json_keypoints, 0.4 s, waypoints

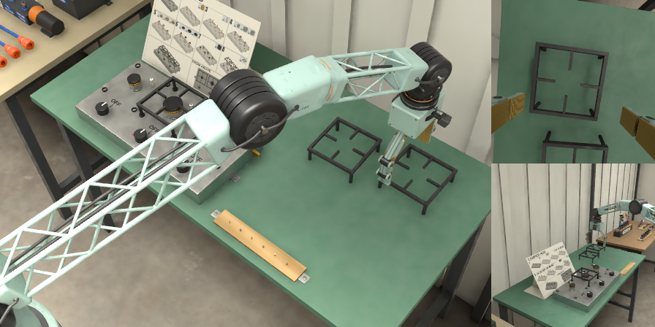R 1050 -336 90, -1 1 -100, -100 0 1, 176. Camera 21 -810 1435, 43 46 -78, 67 -74 -6
{"arm": {"points": [1051.7, -337.2, 209.5, 1148.1, -335.9, 88.4, 952.6, -335.5, 90.7]}}

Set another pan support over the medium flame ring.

{"arm": {"points": [1066.7, -374.0, 193.4, 1164.8, -374.1, 73.6, 969.2, -373.5, 73.2]}}
